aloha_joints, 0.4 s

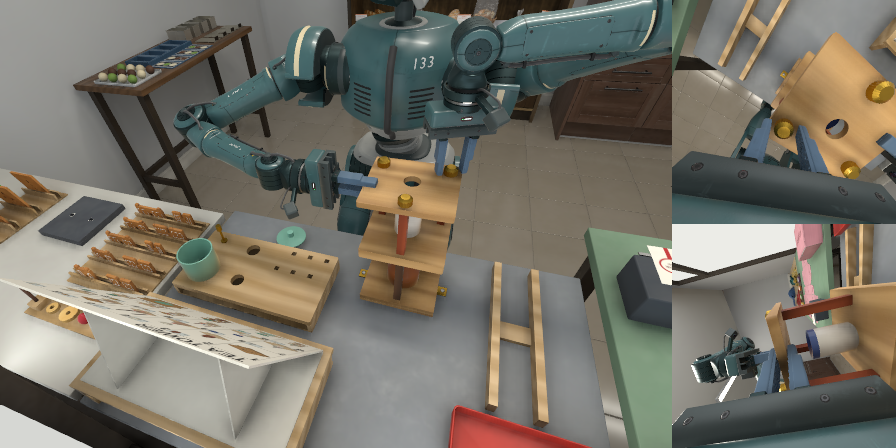R joints 63 54 -79 124 -18 20 -2, 354 13 1018, 1 100 0, 0 0 -100, 12. L joints 134 47 -105 132 -57 84 101, 289 149 1041, 0 0 -100, 37 -93 0, 35. Torso joints 340. Base. Camera 851 144 1418, -66 -28 -69, -32 94 -7
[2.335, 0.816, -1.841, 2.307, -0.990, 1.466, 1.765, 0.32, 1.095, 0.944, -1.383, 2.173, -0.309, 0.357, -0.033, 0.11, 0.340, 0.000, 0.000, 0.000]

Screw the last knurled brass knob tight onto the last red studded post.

[2.404, 0.798, -1.911, 2.304, -0.966, 1.430, 2.166, 0.11, 1.100, 0.945, -1.385, 2.175, -0.309, 0.356, -0.029, 0.00, 0.339, 0.000, 0.000, 0.000]
